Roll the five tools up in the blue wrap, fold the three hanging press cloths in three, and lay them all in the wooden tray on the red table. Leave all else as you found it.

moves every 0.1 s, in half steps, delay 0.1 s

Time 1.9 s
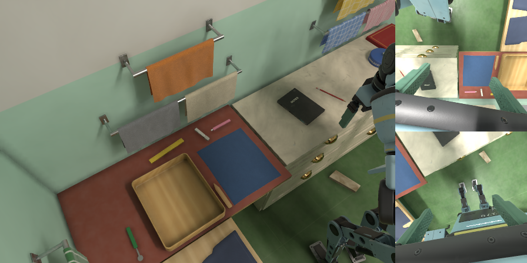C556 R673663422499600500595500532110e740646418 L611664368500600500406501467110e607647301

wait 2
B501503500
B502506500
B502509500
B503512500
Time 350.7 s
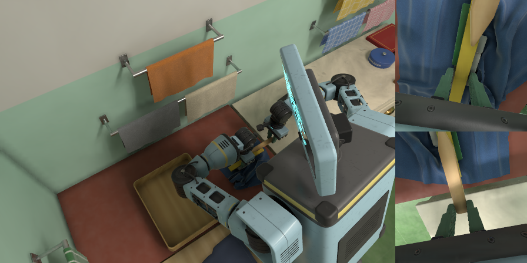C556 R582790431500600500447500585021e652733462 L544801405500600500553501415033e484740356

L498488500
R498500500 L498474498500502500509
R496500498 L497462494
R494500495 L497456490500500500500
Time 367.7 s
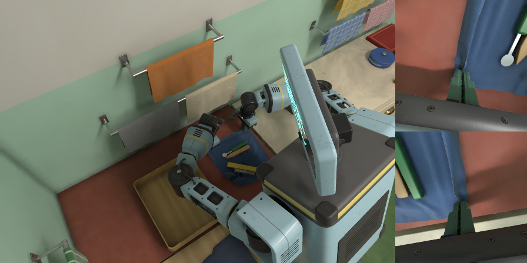C556 R553803456500600500446500584002e629740459 L508803427500600499553499415002e482737355

hold
hold
hold
hold
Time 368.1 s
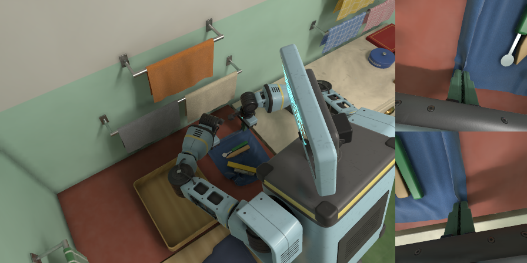C556 R553803456500600500446500584002e629740459 L508803427500600499553499415002e482737355

hold
hold
hold
hold
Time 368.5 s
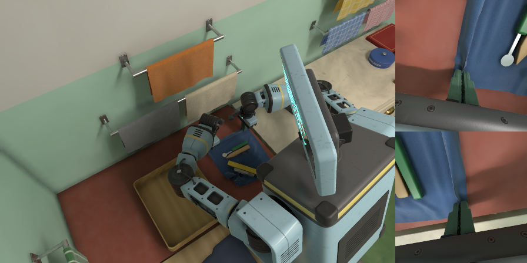C556 R553803456500600500446500584002e629740459 L508803427500600499553499415002e482737355

hold
hold
hold
hold
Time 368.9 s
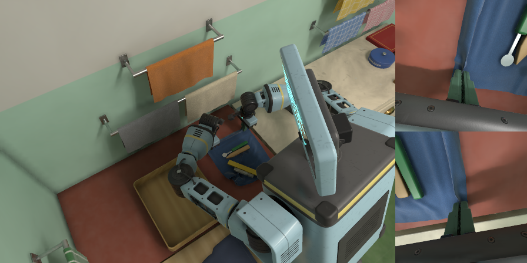C556 R553803456500600500446500584002e629740459 L508803427500600499553499415002e482737355

hold
hold
L500500502502500500508
L500494500504500500527
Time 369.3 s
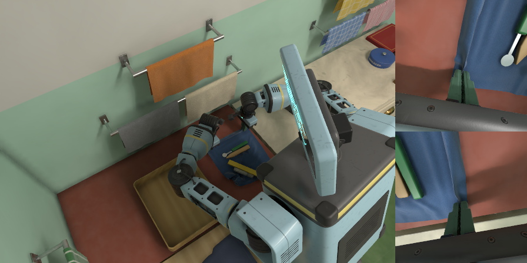C556 R553803456500600500446500584002e629740459 L508803427500600499553499415002e482737355

L506466495506506495500
L513440489505514492517
R500500500 L522438480505522490500
L530450471505526490506
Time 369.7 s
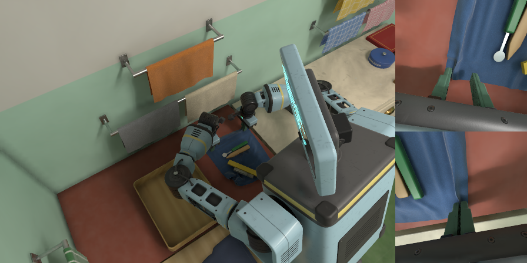C556 R553803456500600500446500584002e629740459 L510794425504600503547501412035e478733351

L537458463503530490500
L544466456503532490506
L550472452501532490500
L552480447501534492503
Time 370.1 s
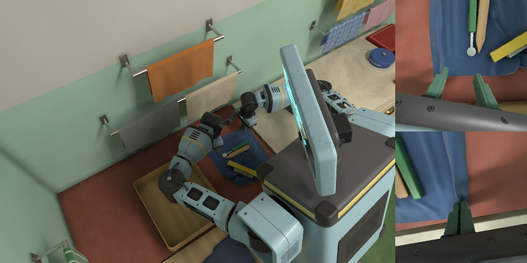C556 R553803456500600500446500584002e629740459 L517786418512599505528501404047e474732346

L554490449501534494500
L554496451499532494500
L556500451497532494500
L556504453499530494500
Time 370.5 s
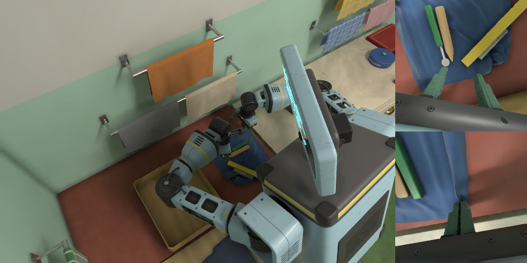C556 R553803456500600500446500584002e629740459 L530783405518598501500501400050e473733343

L547506462500524496500
L534506473498518498500
L517504486
L504502496500502498500
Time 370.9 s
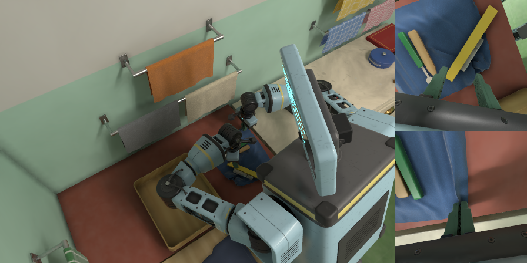C556 R553803456500600500446500584002e629740459 L539784398520598497484501401050e473735344

hold
L500500500
hold
hold
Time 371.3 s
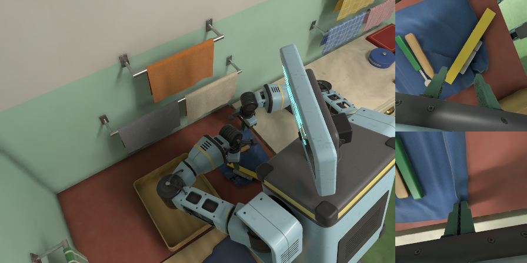C556 R553803456500600500446500584002e629740459 L540784397521598497483501402050e473735343

hold
hold
hold
hold
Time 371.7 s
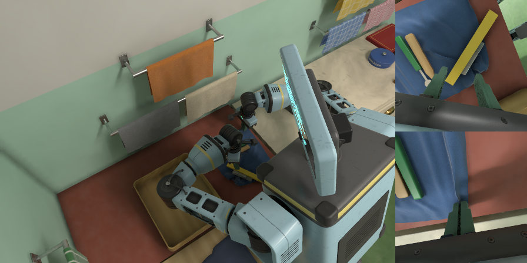C556 R553803456500600500446500584002e629740459 L540784397521598497483501401050e473735343

L496506504500506504500
L493514507503514508503
L491522509503522512500
L489528511503526514500
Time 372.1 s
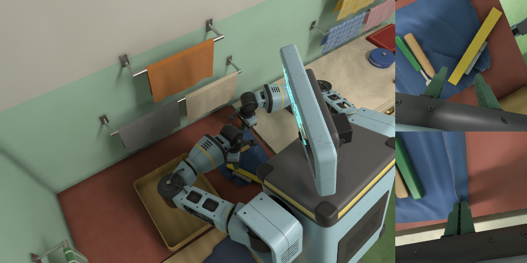C556 R553803456500600500446500584002e629740459 L538787398517599497476501403053e475735345

L487528513503528514500
L487528513503528514500
L491522509505522512500
L493516507503516508503
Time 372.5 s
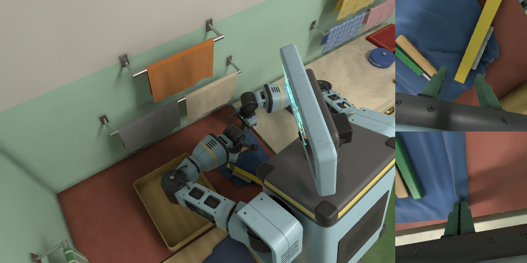C556 R553803456500600500446500584002e629740459 L536793401505600497456500410053e477735349

hold
hold
hold
hold
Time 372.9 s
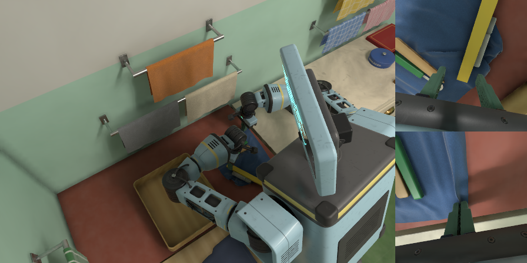C556 R553803456500600500446500584002e629740459 L535794402503600497452499413056e477735349

hold
hold
hold
hold
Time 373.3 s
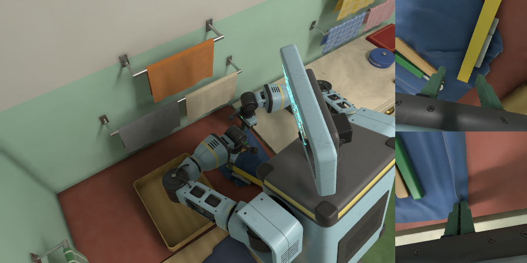C556 R553803456500600500446500584002e629740459 L535794402503600498452499412056e477735349

hold
hold
hold
L500502500502500500497
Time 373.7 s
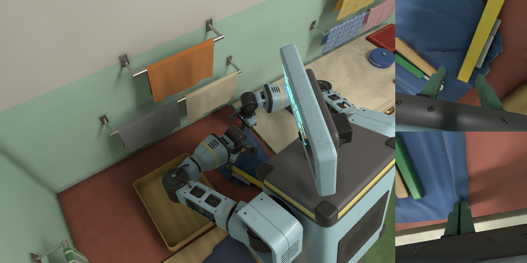C556 R553803456500600500446500584002e629740459 L535794402503600498452499412056e477735349

L500506498502502500497
L498512496500504502500
L497518494500506502500
L497522494502508502500
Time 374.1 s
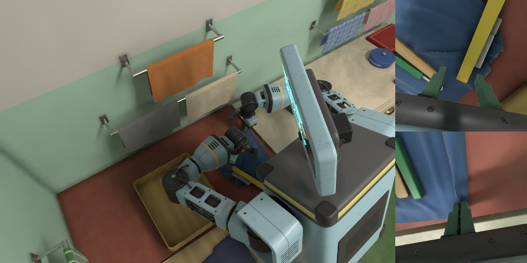C556 R553803456500600500446500584002e629740459 L535796401502600498450500413053e477736349

L495524492502508502500
L495522492502508504497
L495518494502508504500
L498512496
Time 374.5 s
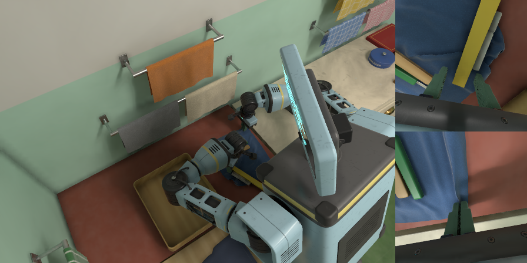C556 R553803456500600500446500584002e629740459 L534801399500600500444500417050e477738347

L498506498
hold
hold
L500500500500500500466
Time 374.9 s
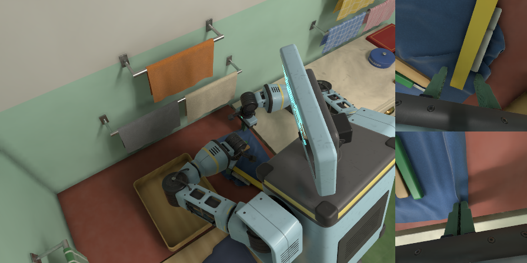C556 R553803456500600500446500584002e629740459 L534802399500600500444500417050e477738347

hold
hold
hold
hold
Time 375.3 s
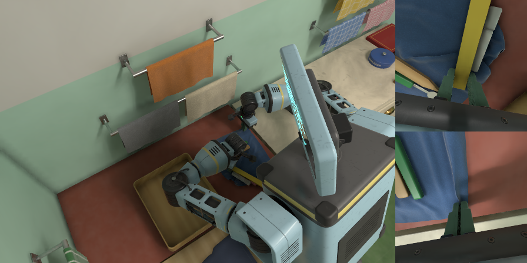C556 R553803456500600500446500584002e629740459 L534802399500600500444500417023e477738347

hold
hold
L500500500500500500490
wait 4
L500488500
L500476500
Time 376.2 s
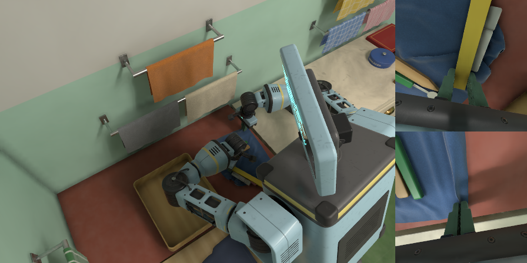C556 R553803456500600500446500584002e629740459 L534802399500600500444500417023e477738347

L500470502
L500470500
L500478500
L500486500
